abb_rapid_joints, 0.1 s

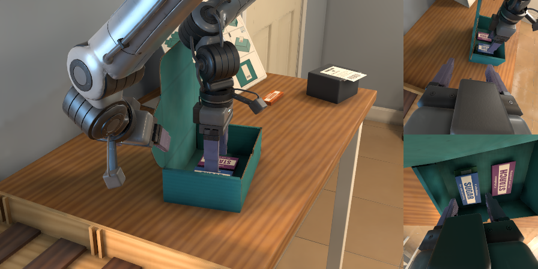R joints 41 2 -80 62 -67 -45 139, 372 36 927, 0 0 -100, -7 -100 0, 67. L joints 68 46 -116 72 -19 43 35, 478 205 1039, -6 -79 -61, -100 7 0, 76. Torso joints 782. Base. Camera 220 1016 1457, 17 -89 -43, -98 -18 0
T_ROB_R: MoveAbsJ [41.0,2.1,-79.7,61.5,-66.6,-45.0,139.0], vmax, fine, tool0;
T_ROB_R: g_MoveTo 67.2;
T_ROB_L: MoveAbsJ [67.9,45.7,-115.8,72.1,-19.0,43.2,34.8], vmax, fine, tool0;
T_ROB_L: g_MoveTo 75.7;
Set_torso [782.3];
Set_base [0.0,0.0,0.0];

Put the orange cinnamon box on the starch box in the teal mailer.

T_ROB_R: MoveAbsJ [41.5,7.0,-76.4,72.1,-76.1,-46.8,144.6], vmax, fine, tool0;
T_ROB_L: MoveAbsJ [67.8,45.6,-115.8,72.1,-19.0,43.1,34.9], vmax, fine, tool0;
Set_base [0.0,0.1,0.0];
